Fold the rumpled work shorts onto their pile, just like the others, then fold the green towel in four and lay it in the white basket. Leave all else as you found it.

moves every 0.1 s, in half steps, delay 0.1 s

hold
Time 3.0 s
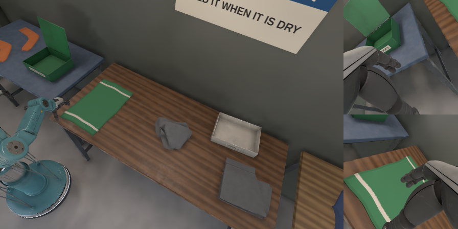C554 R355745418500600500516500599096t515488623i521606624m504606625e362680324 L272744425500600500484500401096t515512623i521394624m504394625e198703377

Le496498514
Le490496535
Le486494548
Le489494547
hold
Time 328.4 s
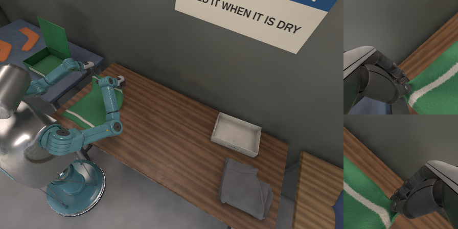C554 R432755484510598518547479586000t515539624i521550626m504549625e435747391 L376755514510598519454522414000t518456622i521442626m503449623e299749462

R490486483 L491486485
L499498497500500500500
hold
hold
hold
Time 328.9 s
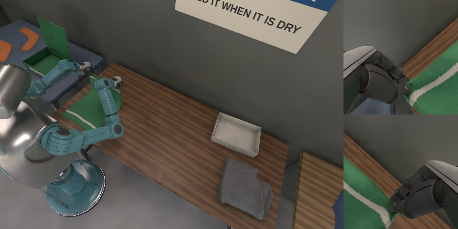C554 R430752481511597521546476585000t515539624i521550626m504549625e435748390 L374753511511597521454524414000t518456622i521442626m503449623e298750462

B497500500
B487500500
R500498500501500498500 B474500500
R498496495 B460500500
B450500500
B443500500
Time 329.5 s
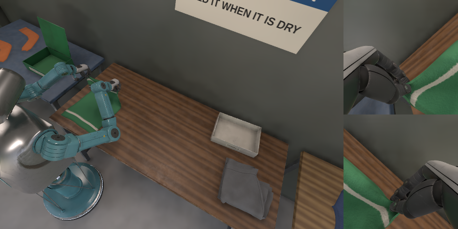C554 R425752472512597521546476585000t515539624i521550626m504549625e431747381 L370753502511597521454524414000t518456622i521442626m503449623e293750452

B440499500
B440499501
B443500501
L499500502 B450500500
B460500500
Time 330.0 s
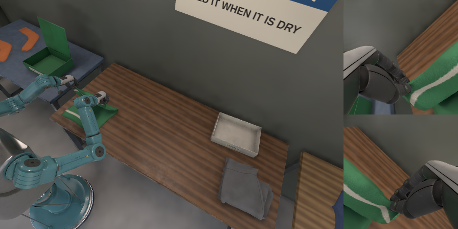C554 R410752443512597521546476585000t515539624i521550626m504549625e415747353 L354752473511597521454524414000t518456622i521442626m503449623e278750424

B472500500
B485500500
hold
hold
hold
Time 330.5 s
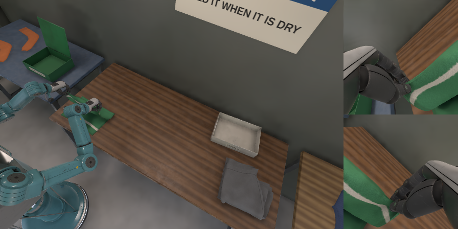C554 R403752431512597521546476585000t515539624i521550626m504549625e409748341 L348752461511597521454524414000t518456622i521442626m503449623e271750412

hold
hold
hold
hold
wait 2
R507490514503500497500 L507490514503500497500
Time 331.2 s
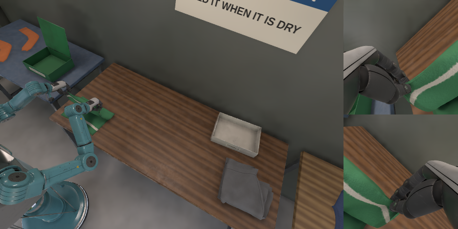C554 R404752432512597521546476585000t515539624i521550626m504549625e409747341 L348753462511597521454524414000t518456622i521442626m503449623e272750412

R516480529506500496500 L516480529506500496500
R520476535509500495500 L519474536509500495500
R520476535510500496500 L519476536509500495500
R518476534509500495500 L517476536510500496500
R519476536509500495500 L519478536509500495500
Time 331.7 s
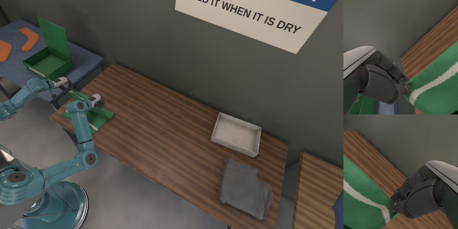C554 R407748439514595526545470584000t515539624i521550626m504549625e409745344 L352748468514596526455530416000t518456622i521442626m503449623e274747414

R522486540508498497500 L522486540509500495500
R524496545508498497500 L524496545508500497500
R525504548506500496500 L525502548506500496500
R525504548506500496500 L525504548506500496500
R525502548508500497500 L525502548506500496500
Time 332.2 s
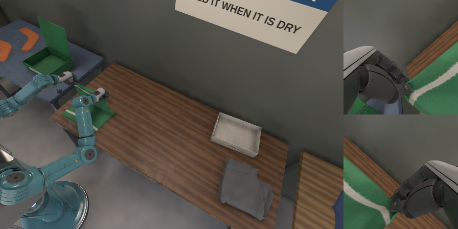C554 R413745450517593532544464582000t515539624i521550626m504549625e408740349 L357745480517593532456536418000t518456622i521442626m503449623e279742416

R525500543508500497500 L524502545506500496500
R517502527 L516502529
L506500511503500499500
R500500500 L500500500
hold
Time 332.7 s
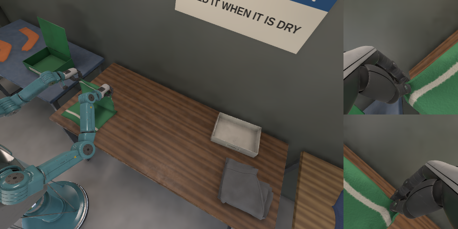C554 R418746459519591536543460581000t515539624i521550626m504549626e405736353 L362746489519592535457540419000t518456622i521442626m503449623e284738417

hold
hold
hold
hold
hold
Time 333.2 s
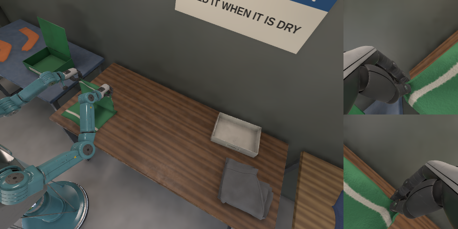C554 R418746459519591536543459581000t515539624i521550626m504549626e405737353 L362746488519591536457541419000t518456622i521442626m503449623e284738417

hold
hold
hold
hold
hold
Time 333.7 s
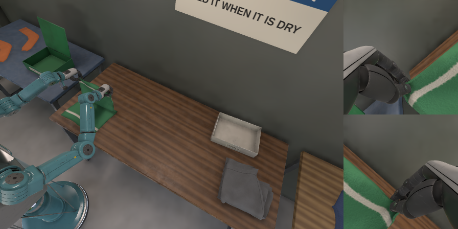C554 R418746458519591536543459581000t515539624i521550626m504549626e405737353 L362746488519591536457541419000t518456622i521442626m503449623e284738417

R489502485 L491502485
R481504468 L484504471
R476506459503500499500 L479506463503500499500
R476506459e513526471 L479506463
R476508459 L479508463
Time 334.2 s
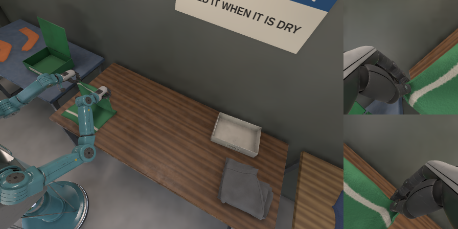C554 R415746453519591537543458580000t515539624i521550626m504549626e406741349 L359746484520591537457541420000t518456622i521442626m503449623e280742415

R476510459500500500500 L479510463500500500500e471522492
R476524459503500499500 L480522461503500499500e464530487
R476538459503500497500 L477536462505500498500
R476546459503500497500 L478546460505500498500
R476546459505500498500 L476546459503500497500
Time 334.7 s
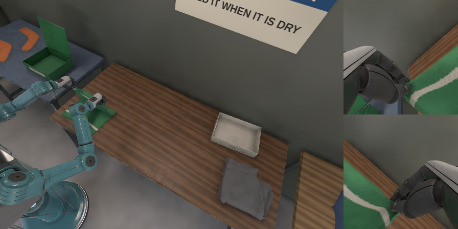C554 R408752441521590539542456579000t515539624i521550626m504549626e408751338 L353752473521590539458545421000t518456622i521442626m503449623e270753410

R477546458505500498500 L476546459503500497500
R477546458506500496500 L476546459505500498500
R476546459 L478546460505500498500
R476546459503500497500e494526454 L477546462505500498500
R477542462505500498500e495522456 L479542463506500496500
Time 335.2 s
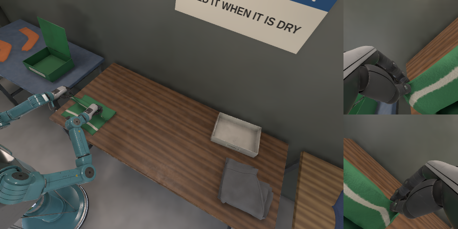C554 R403763432523587543541451577000t515539624i521550626m504549626e407759328 L348763463523587543459548423000t518456622i521442626m503449623e262761403

R480538465506500496500 L480538465
R481536468506500496500 L483536469505500498500
R480536470 L483536469505500498500
R480534470505500498500 L483536469505500498500
R481534468505500498500 L481534468506500496500
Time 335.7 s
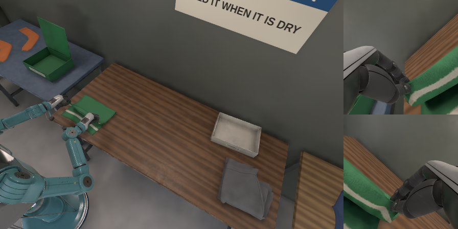C554 R397774422525584547540446574000t515539624i521550626m504549626e404766315 L342774453525584547460554426000t518456622i521442626m503449623e252768391

R481536468505500498500 L481536468506500496500e468512467
R483534469504500495500 L483534469505500498500
R485528474503500497500 L487528475
R489520480 L489522480501500498500
R490516483 L489516485
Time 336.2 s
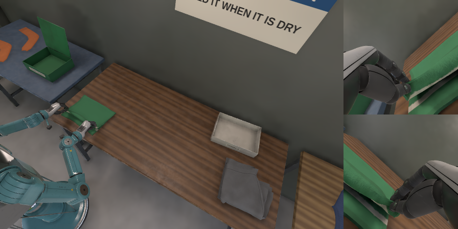C554 R393781415527582551539443572000t515539624i521550626m504549626e401769307 L339781446527582551461557428000t518456622i521442626m503449623e246770385

R490516483503500499500 L489516485503500499500
R490516483 L490516483
R490516483e500502485 L492514483
R494510489 L495510491
L497504497
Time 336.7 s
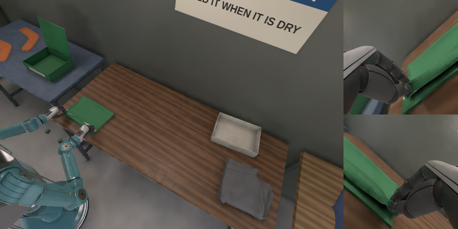C554 R390786410527581552538441571000t515539624i521550626m504549626e400770302 L336785442528581552462559429000t518456622i521442626m503449623e243771380

hold
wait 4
R501500503 L501500503
hold
hold
hold
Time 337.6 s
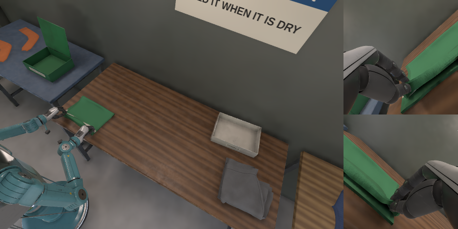C554 R390786410527581552538442571000t515539624i521550626m504549626e400770302 L336786442528581552462558429000t518456622i521442626m503449623e243772380

hold
R510474517497500501500 L510474517497500501500
R520448535 L518448534497500503500
R524434545495500502500 L523434542495500502500
R523436542494500504500 L523436542495500502500e537478557
R523434542494500504500 L523434542495500502500e538474558
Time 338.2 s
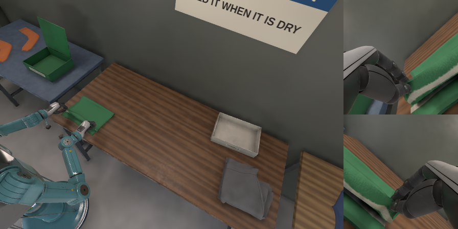C554 R393778416527583550539443573000t515539624i521550626m504549626e402768309 L339778448527583550461556427000t518456622i521442626m503449623e248770386

R525438543494500504500 L523438542494500504500e542472555
R526444546495500502500 L523444542494500504500e542472549
R526450546495500502500 L525450543494500504500e541470546
R526452546494500504500 L524454545494500504500
R527454544494500504500 L526454546495500502500
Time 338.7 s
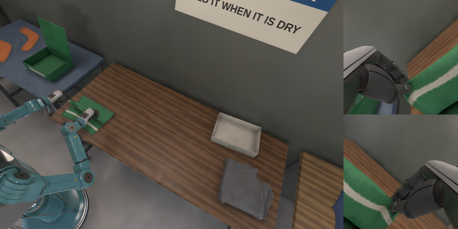C554 R399763427524586545541449576000t515539624i521550626m504549626e406761324 L345763459524586545459551424000t518456622i521442626m503449623e258762400

R528454547494500504500 L526454546495500502500
R528454547494500504500e510456552 L525454543492500503500
R526454546494500504500e511454550 L525454543492500503500
R527458544495500502500 L525456543495500502500
R527472544 L524470545
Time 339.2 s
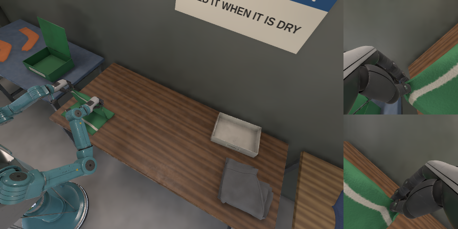C554 R406751439521589540542455579000t515539624i521550626m504549626e408751338 L352751470521589540458545421000t518456622i521442626m503449623e270753410

R524486545 L524486545
R524494545 L524496545
R526496546 L527496544500500500500
R527496544 L527496544
R523496538 L522496540
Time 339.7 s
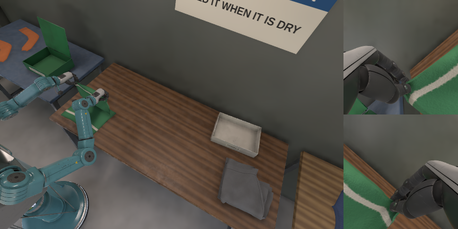C554 R413747451521590538543456579000t515539624i521550626m504549626e407743347 L358747482521590538457543421000t518456622i521442626m503449623e278745415

R506502511 L505504513503500499500
R490510483503500499500 L491510485
R480518465 L483516469503500497500
R480516465503500497500 L481516468503500497500
R479518467503500497500 L480518470503500499500
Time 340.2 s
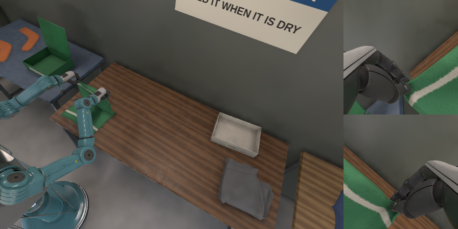C554 R413748451521589540542455579000t515539624i521550626m504549626e406745346 L359749483522589540458545421000t518456622i521442626m503449623e277747413

R480520465503500499500 L481518468503500499500e471524487
R476532459505500498500 L478532460505500498500e461534479
R472548453508500497500 L474548454508500497500e455546468
R467558449509500495500e499546441 L471558451509500495500e452550460
R469556450509500495500e495542439 L471558451509500495500
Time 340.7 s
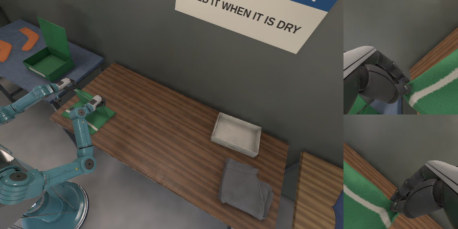C554 R408756442523587544541450576000t515539624i521550626m504549626e406754337 L353755474523587544459549423000t518456622i521442626m503449623e269754409

R469556450507500494500 L473556451508500497500
R469556450506500496500 L473556451508500497500
R474552454508500497500 L475550457509500495500
R478544460509500495500 L477544462509500495500
R478542465509500495500 L480542465509500495500
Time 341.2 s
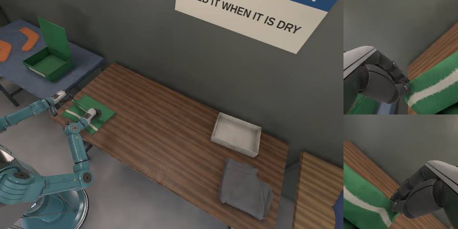C554 R400770429527582550539443572000t515539624i521550626m504549626e403764321 L346770462527582550461557428000t518456622i521442626m503449623e257765396

R478542465509500495500 L480542465506500496500
R480542465509500495500 L481542464508500497500
R480540465509500495500e488516458 L480540465509500495500
R482534471506500496500 L482534471509500495500
R484526476506500496500 L486526477506500496500e480508470
